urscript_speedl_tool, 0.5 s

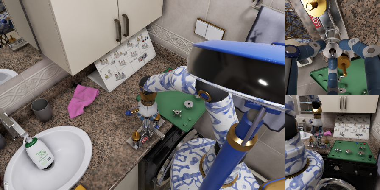R 32 970 643, 0 100 0, 6 0 100, 28, tips 0 -22 146, 19 11 146, -19 11 146. Base. Camera 1071, 1 77 64, 100 -1 0

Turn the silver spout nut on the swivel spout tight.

speedl(in_tool([-0.002, 0.000, 0.000, 0.00, 0.00, 1.93]), a=5)
rq_move(232)
set_thumb([0.000, 0.000, 0.000])
set_index([-0.002, 0.002, 0.000])
set_middle([0.000, 0.000, 0.000])
set_base([0.000, 0.000, 0.000])
